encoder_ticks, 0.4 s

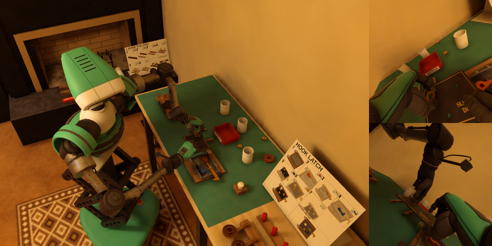R joints 68 27 -88 99 129 2 -68, 469 177 87, 25 68 -69, 23 65 73, 20, tips 15 22 125, 15 71 125, 6 43 74, -10 40 66, -21 40 59. L joints 86 69 -87 130 45 -98 111, 451 277 90, 5 -2 -100, -64 -77 -1, 17, tips 15 -29 124, 24 -59 125, 8 -64 125, -11 -43 56, -22 -42 51. Torso joints 229. Base. Camera 899 -960 1389, -29 68 -68, 93 36 -3
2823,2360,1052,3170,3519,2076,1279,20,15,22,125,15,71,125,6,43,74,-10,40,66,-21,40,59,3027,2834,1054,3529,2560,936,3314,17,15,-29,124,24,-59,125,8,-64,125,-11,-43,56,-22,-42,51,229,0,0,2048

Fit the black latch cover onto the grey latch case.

2718,2431,1202,3166,3500,1936,1236,18,15,24,124,15,72,125,6,43,73,-10,40,66,-22,40,59,3027,2681,1065,3449,2567,877,3356,2,16,-57,113,22,-49,121,6,-46,116,-11,-43,56,-22,-42,51,229,0,0,2048
